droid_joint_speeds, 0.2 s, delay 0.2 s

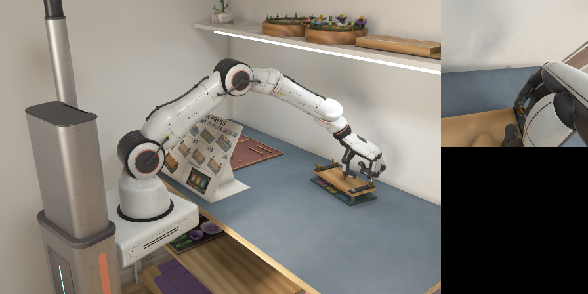R joints 22 51 69 -54 42 59, 775 -366 68, 2 -3 -100, 47 -88 4, 19, tips 24 37 155, 25 92 155, 9 61 105, -14 57 94, -30 56 85. Torso joints 533. Base. Camera -638 -951 799, 68 62 -38, 67 -74 -1

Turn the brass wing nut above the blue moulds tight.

[0.11, -0.09, 0.16, 0.02, -0.14, 0.00, 0.85, 0.000, 0.000, 0.000, 0.001, 0.006, 0.006, 0.000, 0.000, 0.000, 0.000, 0.000, 0.000, 0.000, 0.000, 0.000, 0.000, 0.000, 0.001, 0.00]
